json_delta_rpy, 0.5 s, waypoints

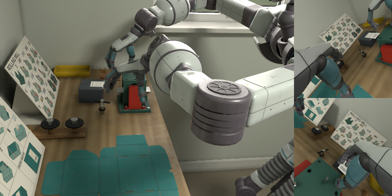R 757 -223 176, 3 2 -100, 91 42 4, 52, tips 22 18 154, 34 90 154, 9 90 154. L 679 81 200, 13 -4 -99, -96 25 -13, 119, tips 21 13 152, 34 -129 154, 9 -130 155. Base. Camera 504 1159 758, 8 -88 -47, -99 -11 5

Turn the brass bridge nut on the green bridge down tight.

{"right": {"position": {"x": 7.0, "y": 7.3, "z": 0.0}, "rotation": {"roll": 0.1, "pitch": 0.0, "yaw": 0.0}, "grip": 0.34, "thumb": {"thumb_x": 1.2, "thumb_y": 11.6, "thumb_z": -1.4}, "index": {"index_x": 0.0, "index_y": 0.1, "index_z": 0.0}, "middle": {"middle_x": 0.0, "middle_y": 0.1, "middle_z": 0.0}}, "left": {"position": {"x": 0.1, "y": -0.3, "z": -0.1}, "thumb": {"thumb_x": 0.3, "thumb_y": -0.5, "thumb_z": 0.5}, "index": {"index_x": 0.0, "index_y": -0.7, "index_z": 0.2}, "middle": {"middle_x": 0.0, "middle_y": 0.2, "middle_z": 0.0}}}
